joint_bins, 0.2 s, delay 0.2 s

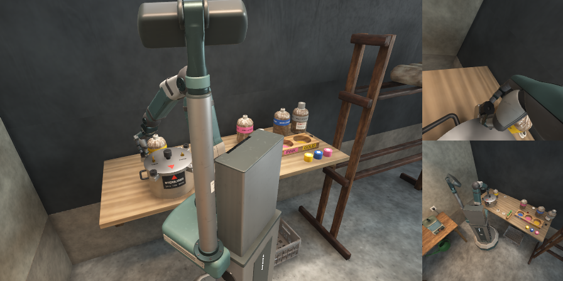R joints 7 5 126 12 0, 531 -45 177, 0 0 -100, 99 -13 0, 19, tips 16 23 125, 15 71 125, 6 43 70. Torso joints 570. Base. Camera -381 527 762, 57 -68 -46, -78 -62 -4

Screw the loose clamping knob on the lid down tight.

128 128 128 128 128 10 128 132 127 128 124 127 128 128 128 128 128 128 128
